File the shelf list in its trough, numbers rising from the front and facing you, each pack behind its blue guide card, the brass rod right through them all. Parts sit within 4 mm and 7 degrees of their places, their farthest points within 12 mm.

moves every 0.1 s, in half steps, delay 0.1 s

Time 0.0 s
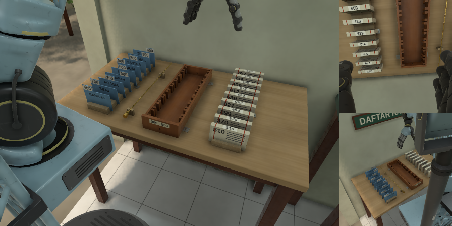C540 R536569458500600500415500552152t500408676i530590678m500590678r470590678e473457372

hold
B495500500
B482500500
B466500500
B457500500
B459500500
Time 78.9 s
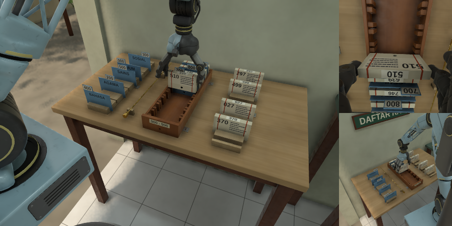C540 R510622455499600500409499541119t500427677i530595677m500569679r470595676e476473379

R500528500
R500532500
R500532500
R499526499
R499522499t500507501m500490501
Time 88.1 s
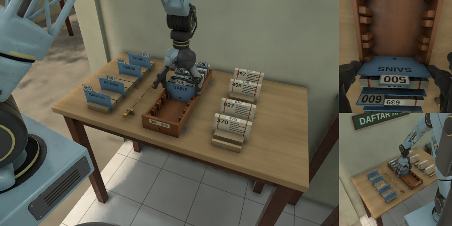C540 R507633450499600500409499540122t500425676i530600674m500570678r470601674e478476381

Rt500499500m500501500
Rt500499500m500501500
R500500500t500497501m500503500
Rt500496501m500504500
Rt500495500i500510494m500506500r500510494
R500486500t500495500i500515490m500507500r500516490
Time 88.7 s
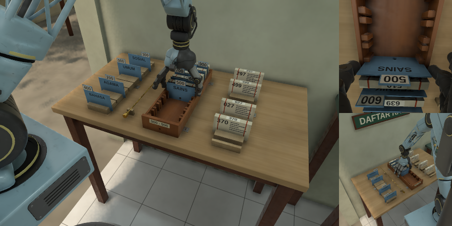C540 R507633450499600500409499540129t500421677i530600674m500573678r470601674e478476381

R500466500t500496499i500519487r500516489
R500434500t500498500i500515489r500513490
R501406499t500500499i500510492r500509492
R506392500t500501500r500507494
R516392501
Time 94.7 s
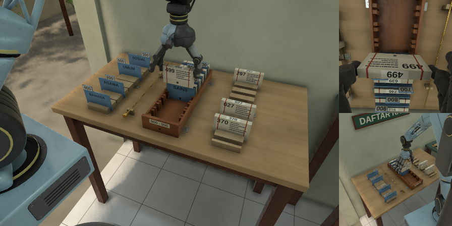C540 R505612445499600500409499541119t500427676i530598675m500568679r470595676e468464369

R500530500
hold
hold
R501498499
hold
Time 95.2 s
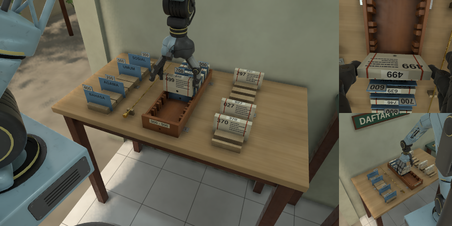C540 R505619445499600501409499540119t500427676i530598675m500568679r470595676e471467372

hold
hold
R500504500
R503510500
R503512500
R501510501
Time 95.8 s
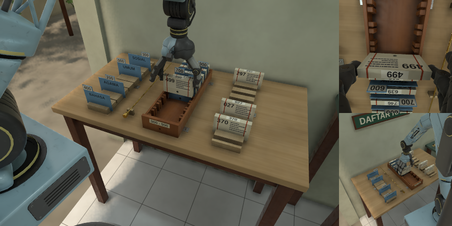C540 R505621445499600501409499540119t500427676i530598675m500568679r470595676e472468373

R500510500
R499516499
R499522499
R499528499
R500532500
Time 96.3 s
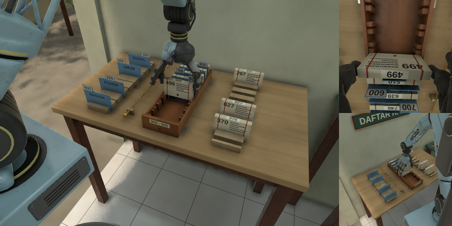C540 R505624445499600501409499540119t500427676i530598675m500568679r470595676e473469375

R501532499
R500528500
R500522500t500507501m500489501
R500514500t500502500m500496500
R500508500t500499500m500501500
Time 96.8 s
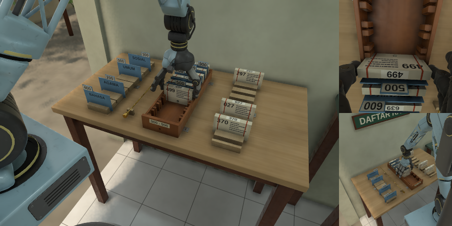C540 R505632445499600501409499540119t500427676i530598675m500569679r470595676e476473378

hold
Rt500499500
Rm500501500
Rt500497501m500503500
Rt500495501m500504500
Rt500496501i500502499m500504500r500502499
R499488499t500496500i500514492m500507500r500515492
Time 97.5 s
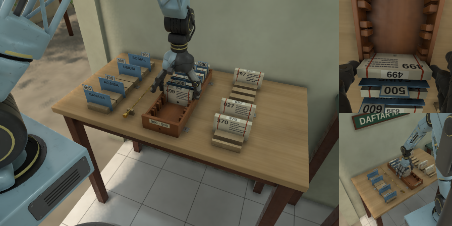C540 R505633445499600501409499540128t500422676i530598675m500573679r470595676e477474379

R497470500i500520487r500517491
R484446499i500518488r500516490
R465428499i500513489r500515489
R436430497i500508493r500513490
R412444495i500506495r500509493
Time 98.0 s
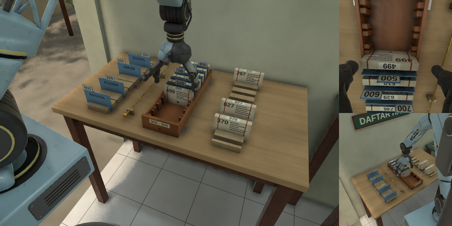C540 R501622445499600501409499540139t500417676i530620661m500580679r470617663e472468374

R397466494r500505496
R392480493
R390488493
R388488494r500501499
R388488494
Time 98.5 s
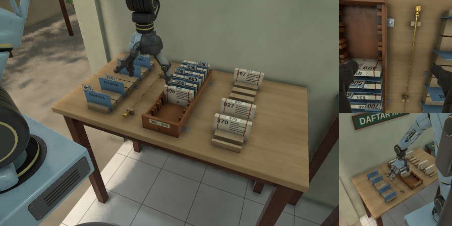C540 R474615443500600501409499541139t500418676i530625657m500580679r470624657e456459370

R388488494
R390490493
R390490493499500501500
R388492491
R388494494
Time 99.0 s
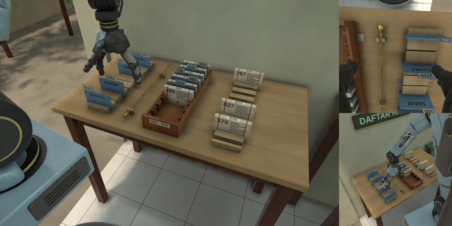C540 R449612442500600501409500541139t500418676i530625657m500580679r470625657e442453368

R397500494500500500500
R412510495
R436518497
R463524498
R484520499
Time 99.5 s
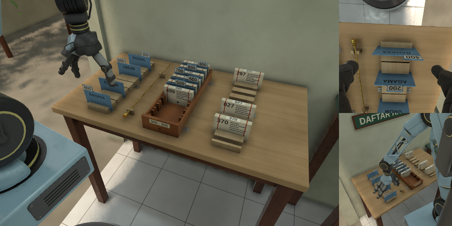C540 R424614440501600500409500541139t500418676i530625657m500580679r470625657e432452370

hold
hold
hold
R503516500
R503532500
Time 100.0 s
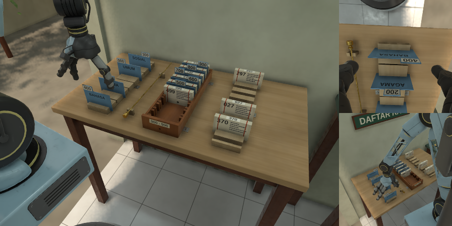C540 R423616440500600500409500541139t500418676i530625657m500580679r470625657e432453372

R503546500
R501550499
R500552497
R501550499t500501499
R500540500t500505499m500496499
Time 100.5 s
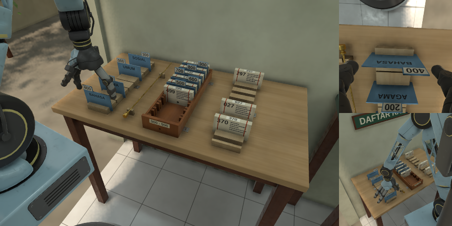C540 R423628440500600500409500541139t500418676i530625657m500580679r470625657e434458382

R500528500t500508499m500493499
R500514500t500510500m500490500
Rt500500501m500498501r500499501
Rt500503501i500496503m500493501r500495505
Ri500492506m500493501r500493506
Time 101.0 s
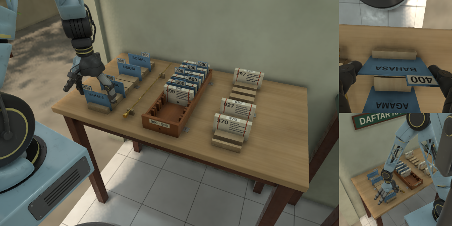C540 R424633440500600500409500541125t500425676i530624657m500573678r470624657e435461388

Ri500492506r500493506
Rt500505501i500492506m500494501r500492506
Rt500506501i500492506m500493501r500492506
R500490500i500492505r500492506
R500472500t500505500i500492505r500492505
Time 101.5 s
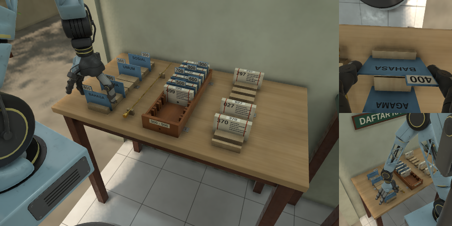C540 R424633440500600500409500541121t500426676i530612667m500570679r470613666e435461388

R507448499i500492505
R523432497i500493504r500496502
R548432499i500494503r500495503
R578448500
R599466502499500501500
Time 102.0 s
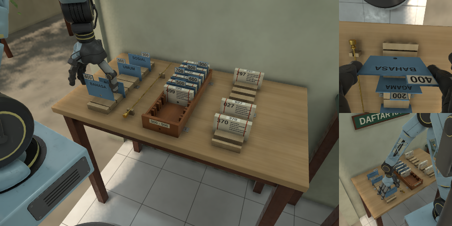C540 R430619440500600501409500541121t500426676i530601673m500571679r470604672e436455376

R612482500
R613492499
R612496500
R613496499
R615494500
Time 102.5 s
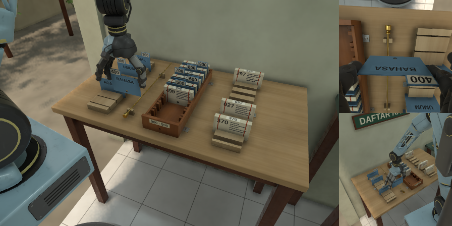C540 R457615440499600500409499540121t500426676i530600673m500571679r470602673e447455369

R613496499
R613496499
R612496500
R612498500
R603508500
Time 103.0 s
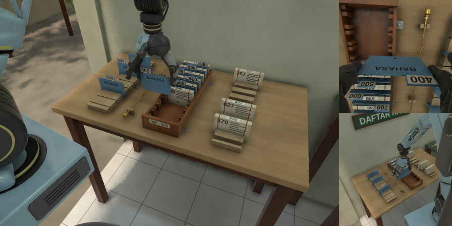C540 R486614440499600500409499540121t500426676i530600673m500571679r470602673e459459367

R589520500500500500500
R562528499
R534530500
R511524500
hold
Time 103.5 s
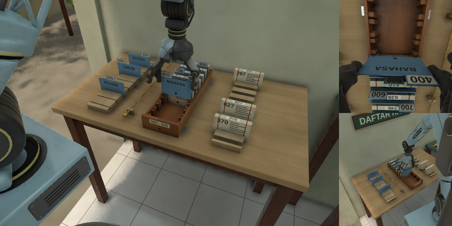C540 R503620440498600500409498541121t500426676i530600673m500571679r470602673e471465369

hold
hold
hold
R500504500
R500510500
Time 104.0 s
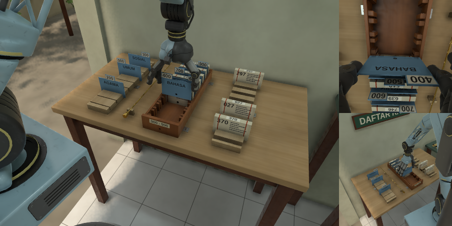C540 R503621440499600500409499540121t500426676i530600673m500571679r470602673e471466369

R500514500
R500518500
R500522500
R500528500
R500532500
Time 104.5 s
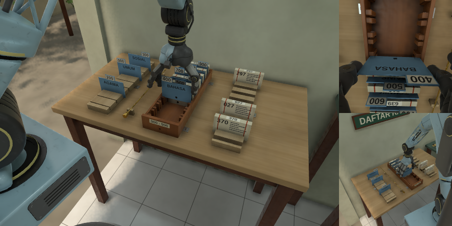C540 R503625440499600500409499540121t500426676i530600673m500571679r470602673e473468371

R500532500
R500528500
R500522500t500504501m500494501r500499500
R500514500t500501500m500498500r500499500
R500510500t500499500m500501500r500501500
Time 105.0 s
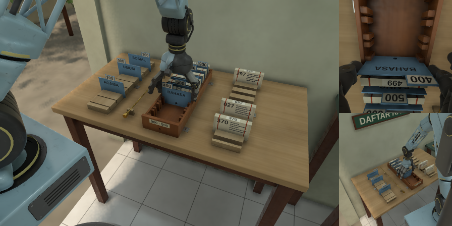C540 R503632440499600500409499540121t500426676i530600673m500571679r470601673e476471375

Rr500501500
Rt500499500m500501500
Rt500499500m500501500
Rt500497500m500503500
Rt500493500i500508496m500507500r500507495
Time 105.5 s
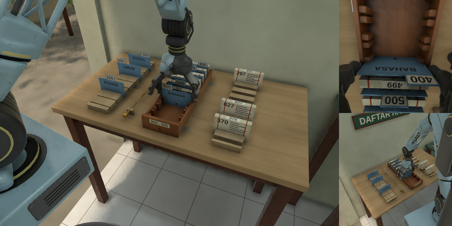C540 R503633440499600500409499540125t500424676i530600673m500573679r470602673e476472376

Ri500516490m500507500r500513491
R500484500i500519488r500515490
R500464500i500514490r500514490
R501434499i500509493r500511492
R504414496i500505496r500507494
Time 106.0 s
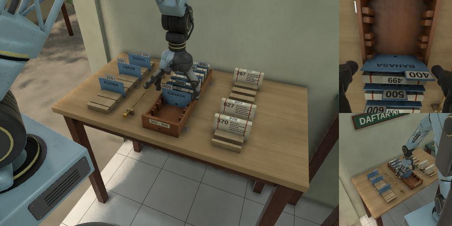C540 R503628440499600500409499541139t500417676i530620661m500580679r470619662e475470374

R520412483i500504497
R536426466r500502498
R560452447500500500500
R576476434i500501499
R584498425
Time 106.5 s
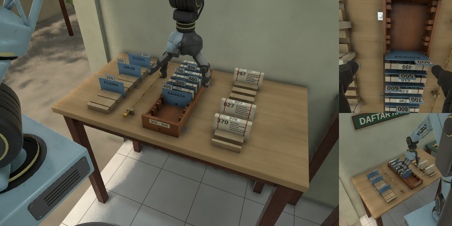C540 R512611432499600501408499540139t500418676i530623658m500580679r470624657e469462361

R584508423
R584514423
R584514423
R583518424499500499500
R581518426
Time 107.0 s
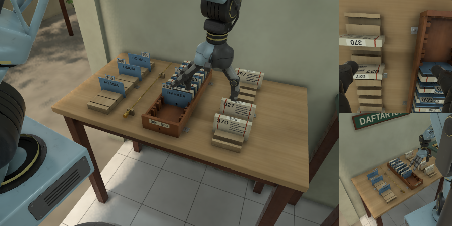C540 R533613413499600501408499540139t500418676i530623658m500580679r470624657e477464351

R573526434
R563532444
R542534463
R521530479
R507520493
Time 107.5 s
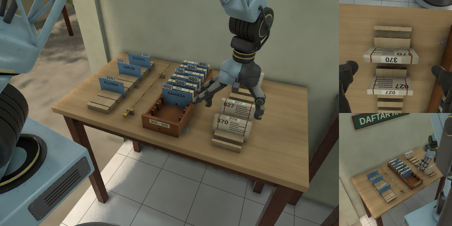C540 R549620399499600500408499540139t500418676i530623658m500580679r470624657e487469345

hold
hold
hold
hold
R500514500
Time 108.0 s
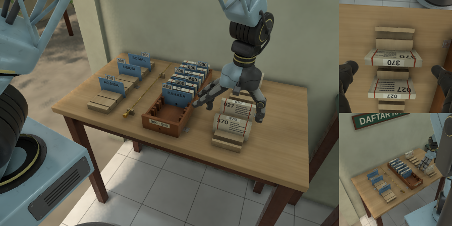C540 R549622399499600500408499540139t500418676i530623658m500580679r470624657e489470346

R501528499
R501542499
R501544499t500502500
R499536499t500506500m500496499
R500526500t500509500m500493499
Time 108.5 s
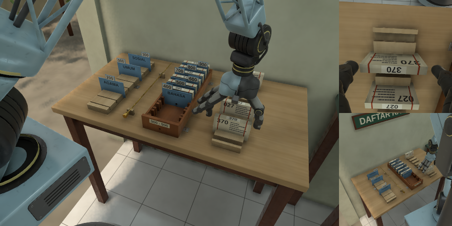C540 R550630398499600500408499540138t500419676i530623658m500580679r470624657e493474347

Rt500509500m500490499
R500504500t500500501i500501499m500498501r500499501
Rt500501501i500498501m500495502r500495504
Rt500505502i500494505m500489503r500493506
Rt500511501i500492507m500484501r500492506
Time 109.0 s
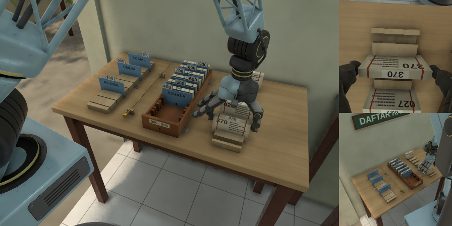C540 R550633398499600500408499540124t500424677i530620661m500571679r470622659e494475348

Rt500511501i500493505m500486501r500492506
Rt500511501i500494504r500492506
R499490501i500495503m500486501r500492505
R499470501i500493504r500492505
R490450507i500493504r500492505
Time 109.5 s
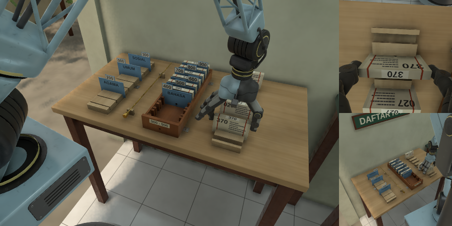C540 R550632398499600500408499540119t500427677i530610669m500569679r470611667e494475348

R473436519i500492504r500492505
R450440537i500493504r500492505
R427452555i500494503r500492504
R413468566i500494503
R409480568
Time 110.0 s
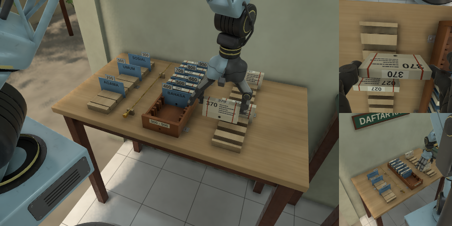C540 R538618407500600500408500540118t500428677i530599675m500569679r470598675e483467349

R409484568i500497501r500497501
R407486569
R407486569501500501500
R408488572
R415496565
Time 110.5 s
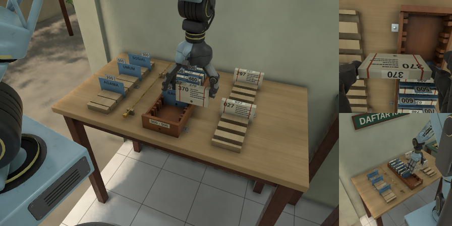C540 R515615424500600500409500541119t500427676i530595676m500569679r470594676e472462357

R424510557500500503500
R444520540
R471528522
R490524507
hold
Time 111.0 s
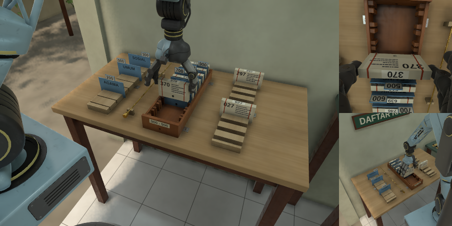C540 R500619435499600500409499541119t500427677i530595676m500569679r470594676e468462365

hold
hold
hold
R501504499
R501508499
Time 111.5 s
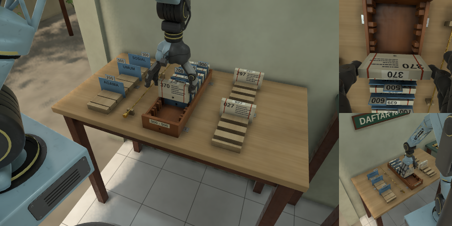C540 R500619435499600500409499541119t500427676i530595676m500569679r470594676e469463366

R501510499
R501510499
R500512500
R500516500
R500522500
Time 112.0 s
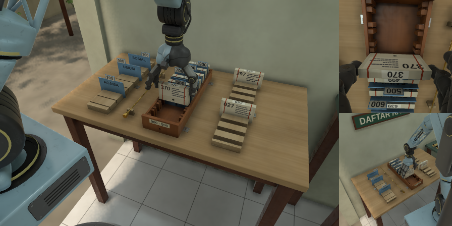C540 R501622435499600500409499541119t500427676i530595676m500569679r470594676e470464367

R500526500
R500530500
R500532500
R499528499
R499522499t500507501m500489501
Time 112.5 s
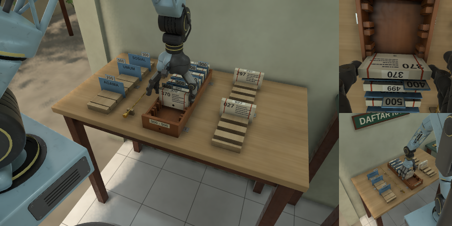C540 R501630435498600500409499541119t500427676i530595676m500569679r470594676e474468371

R499514499t500502500m500496500
R500510500t500499500m500501500
hold
Rt500499500
Rm500500501
Rt500497501m500502501
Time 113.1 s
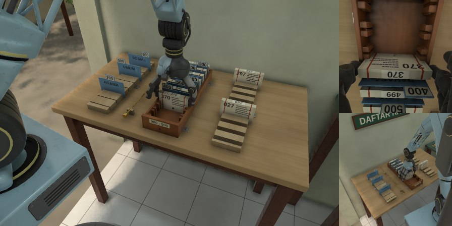C540 R501633435499600500409499541124t500425676i530595676m500572679r470594676e475470373

Rt500496501m500503500
R500496500i500502499m500503500r500502499
R500480500t500496500i500515492m500506499r500515492
R500458500t500497499i500520489m500506499r500520489
R500428500i500520488r500517490
R499408504t500498499i500515489r500514490
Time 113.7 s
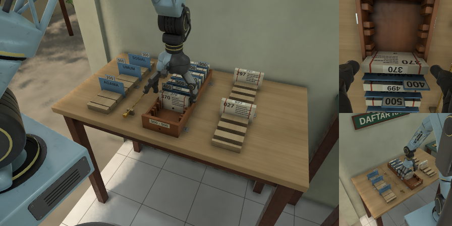C540 R501627435499600501409499541136t500419677i530610668m500578679r470610668e473468371

R489402520i500510492r500512491
R479410541i500507494
R467434568r500506496
R457460587
R449484598499500499500i500501499m500501500
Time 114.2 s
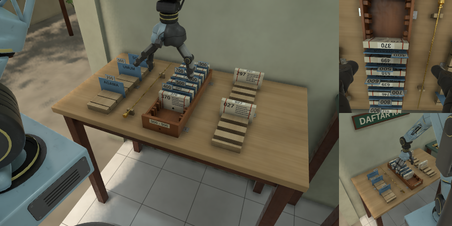C540 R496606444499600501409499540139t500418676i530623658m500580679r470625657e463460364

R447498602i500501499
R447502602
R450504602r500501499e491528567
R449502601
R447502602
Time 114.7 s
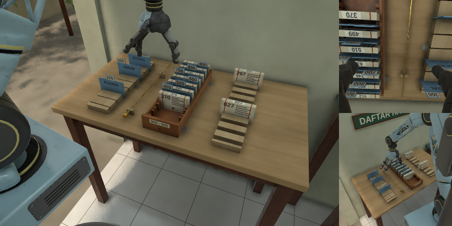C540 R483605470499600500409500541139t500418676i530624657m500581678r470623658e461465379

R448504602r500502498
R450504602
R449504601
R449502601
R449508601
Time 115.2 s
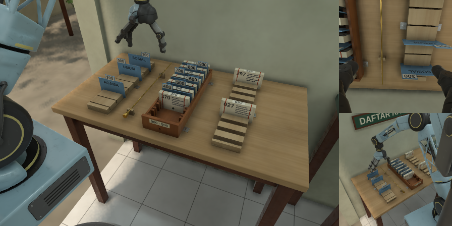C540 R469606496499600499409500541139t500418676i530625657m500581678r470623659e458475397

R450516597501500499500
R457530581
R467540563
R481540537
R492534517
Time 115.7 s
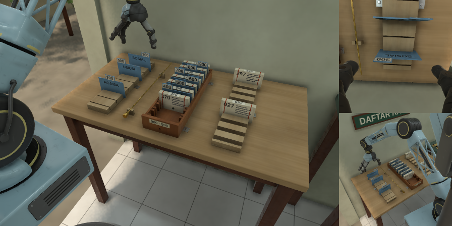C540 R459613517500600499409500541139t500418676i530625657m500581678r470623659e454489414

R499518504
hold
R500500500
hold
hold
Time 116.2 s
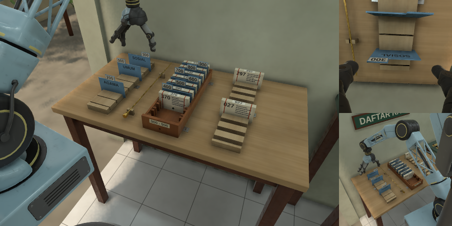C540 R458616518500600500409500541139t500418676i530625657m500581678r470623659e454492417

R499514501
R496530501
R496546501
R499550501
R500552500
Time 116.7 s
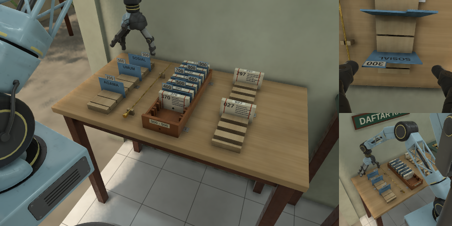C540 R458623518500600500409500541139t500418676i530625657m500581678r470623659e454494419

R500550500t500502500m500499500r500502498
R500538500t500505500m500496500
R500526500t500508500m500492500
R501512499t500509500m500490500
Rt500500501i500499501m500499500r500502498
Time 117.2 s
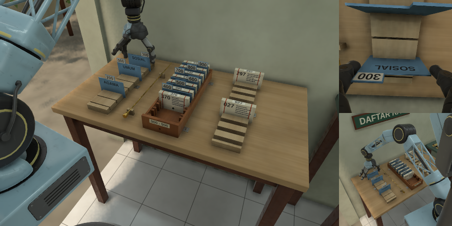C540 R458633519500600500409500541127t500424676i530625657m500575679r470622659e455499422

R500500500t500502501i500494505m500495501r500499501
Rt500502501i500493506m500495501r500495504
Rt500504500i500492506m500493501r500493505
Rt500505500i500492506m500494501r500493505
Ri500492506m500493501r500492506
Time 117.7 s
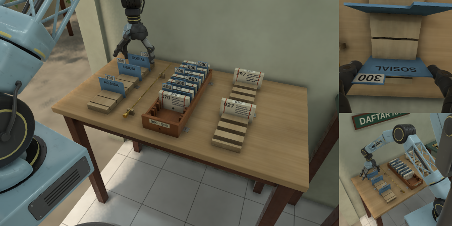C540 R458633519500600500409500541122t500426677i530617663m500571679r470616664e455500422

R500488500i500492505r500492505
R500468500i500492505r500492505
R501438499i500492505
R500408497t500504500i500492504m500492500r500495503
R505396486
